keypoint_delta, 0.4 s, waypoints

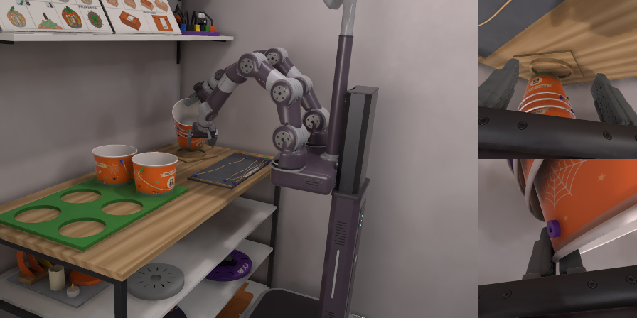R -227 363 2112, -75 61 26, 2 42 -91, 11. L -138 495 1853, -16 76 63, -97 0 -24, 94. Base. Camera 628, 2 29 96, 100 -6 0

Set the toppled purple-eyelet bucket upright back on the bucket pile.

R503493514500507485500499491 L500500500 B500500500
